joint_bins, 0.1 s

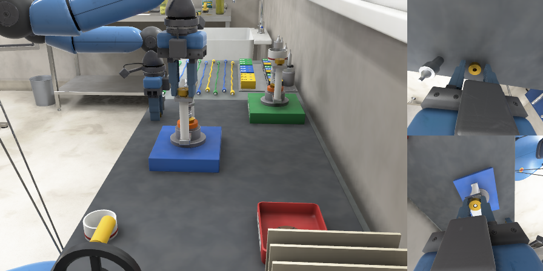R joints -16 35 71 0 -106 114, 609 -61 1043, 0 0 -100, -99 13 0, 27. L joints 5 9 80 0 -89 -5, 488 249 875, 0 0 -100, 0 -100 0, 44. Torso joints 831. Base. Camera 705 -886 1288, -6 92 -39, 100 6 -1

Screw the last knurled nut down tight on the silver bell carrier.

128 128 128 128 128 135 0 128 128 128 128 128 128 119 128 128 128 128
